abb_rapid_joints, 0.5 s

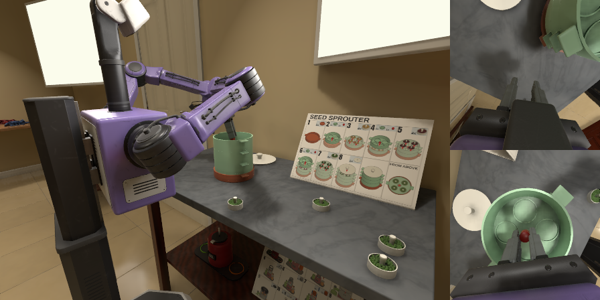R joints 118 6 78 80 -34 -117 -18, 497 19 189, 16 -21 -96, -78 -62 0, 21. L joints 148 30 32 98 -18 -85 0, 509 215 172, 0 0 -100, -85 -53 0, 32. Torso joints 645. Base. Camera -106 -715 396, 58 76 -28, 79 -61 -4
T_ROB_R: MoveAbsJ [118.2,5.7,78.4,80.3,-34.3,-117.3,-18.3], vmax, fine, tool0;
T_ROB_R: g_MoveTo 20.6;
T_ROB_L: MoveAbsJ [148.0,30.2,32.4,97.9,-18.4,-84.7,0.4], vmax, fine, tool0;
T_ROB_L: g_MoveTo 32.0;
Set_torso [645.0];
Set_base [0.0,0.0,0.0];

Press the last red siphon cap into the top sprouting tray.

T_ROB_R: MoveAbsJ [117.1,6.0,77.7,81.6,-36.2,-115.5,-18.4], vmax, fine, tool0;
T_ROB_R: g_MoveTo 0.0;
